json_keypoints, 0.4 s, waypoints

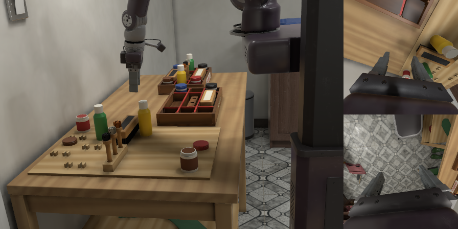R 312 -158 354, 0 0 -100, 0 100 0, 94. L 283 571 142, 7 12 -99, -99 -7 -8, 60. Base. Camera -994 297 480, 94 11 -33, 9 -99 -8
{"right": {"points": [311.8, -158.2, 473.8, 311.5, -215.3, 353.9, 311.5, -101.3, 353.8]}, "left": {"points": [274.4, 556.3, 261.2, 243.3, 567.8, 139.1, 323.1, 573.3, 145.7]}, "base": [0.0, 0.0, 0.000]}

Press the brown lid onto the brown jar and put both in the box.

{"right": {"points": [311.5, -158.3, 473.9, 311.4, -215.3, 353.9, 311.4, -101.3, 353.9]}, "left": {"points": [203.4, 639.6, 272.9, 173.0, 635.1, 150.2, 242.1, 675.2, 157.8]}}
